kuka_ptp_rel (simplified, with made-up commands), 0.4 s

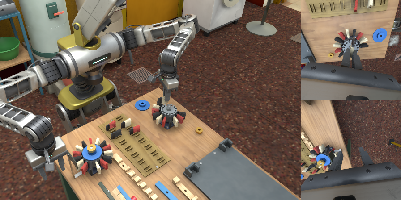R joints 127 67 -116 87 -77 99 21, 439 -420 187, 0 0 -100, -6 -100 0, 50. L joints 116 40 -102 109 -70 88 -45, 401 140 169, 0 -1 -100, -93 36 0, 8. Torso joints 397. Base. Camera 1052 -566 1010, -54 51 -67, 67 74 2

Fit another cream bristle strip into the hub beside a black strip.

L: PTP_REL {A1 -3.69, A2 7.52, A3 -2.68, A4 -5.08, A5 -5.42, A6 0.11, A7 -22.04}
L: GRIP(0.4)
